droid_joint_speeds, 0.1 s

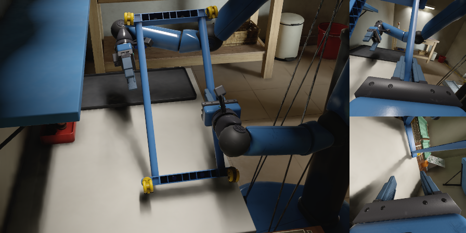R joints 25 33 68 65 -111 10, 598 -251 175, 11 89 -45, 20 42 88, 64. L joints 2 6 100 93 -103 107, 426 11 232, -20 -98 -2, -98 20 1, 19. Torso joints 638. Base. Camera 853 860 801, -29 -77 -56, -94 35 0

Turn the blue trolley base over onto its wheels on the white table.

[-0.19, 0.00, -0.59, 1.05, -0.06, 1.16, 0.35, -0.08, -0.25, -0.13, 0.99, 0.30, -0.18, 1.00, 0.000, 0.000, 0.000, 0.00]
